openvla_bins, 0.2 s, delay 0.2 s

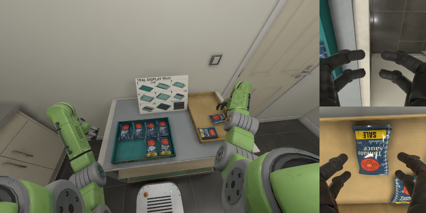R 490 57 829, -1 65 76, 10 75 -65, 87, tips 19 -51 146, 18 51 147, -18 51 146, -18 -51 146. L -430 188 660, 0 65 76, -100 7 -6, 24, tips 19 20 131, 18 -20 131, -18 -20 131, -18 19 130. Base. Camera 759, 0 -65 -76

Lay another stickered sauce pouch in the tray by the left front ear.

128 127 128 129 128 128 176 128 128 128 128 128 128 128 128 128 128 128 128 128 128 128 128 128 128 48 128 128 128 128 128 128 128 128 128 128 128 128 128 128 128
